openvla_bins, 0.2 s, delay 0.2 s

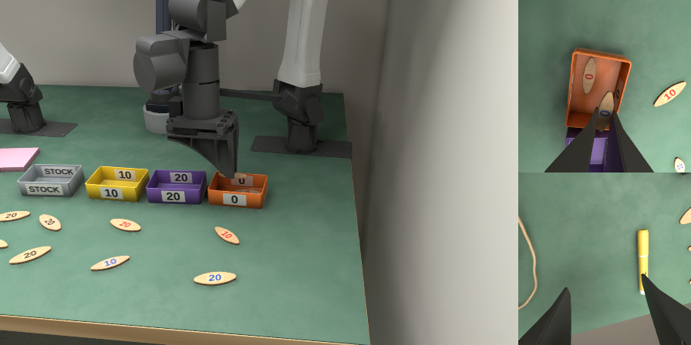R -562 -28 684, 7 86 51, 98 4 -21, 75. L -44 -4 747, 0 91 42, -18 42 -89, 14. Camera 440, -1 -86 -52

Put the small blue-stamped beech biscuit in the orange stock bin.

128 128 128 128 128 128 255 128 131 130 127 129 128 41
